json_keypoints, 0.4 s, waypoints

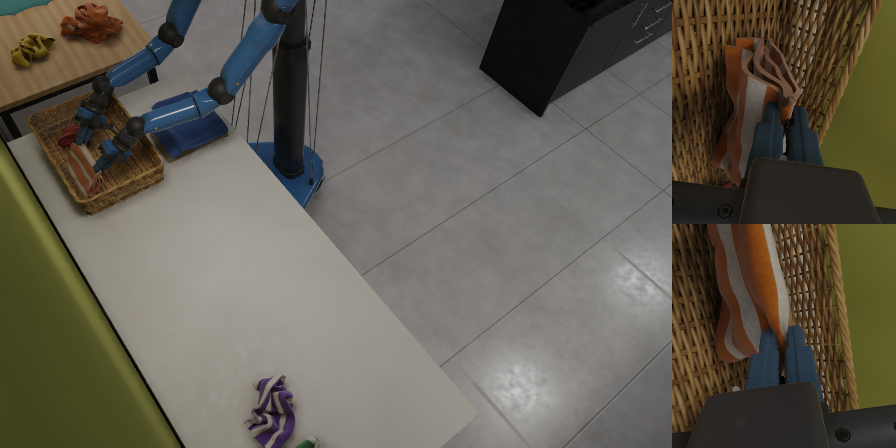R 764 -77 921, 71 34 -61, 65 -1 76, 8. L 764 69 918, 75 -13 -65, 65 -1 76, 8. Base. Camera 967 1531 2554, -39 -40 -83, -79 61 8
{"right": {"points": [678.6, -118.2, 994.6, 755.0, -77.1, 910.5, 773.4, -77.3, 931.9]}, "left": {"points": [673.9, 84.9, 995.8, 773.0, 68.7, 928.6, 754.7, 68.9, 907.4]}, "base": [0.0, 0.0, 0.000]}

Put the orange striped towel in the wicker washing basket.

{"right": {"points": [645.3, -117.7, 948.8, 691.9, -76.6, 845.3, 714.1, -76.8, 858.5]}, "left": {"points": [642.2, 85.2, 951.1, 712.9, 69.0, 854.7, 692.1, 69.0, 842.5]}, "base": [0.0, -0.1, 0.000]}
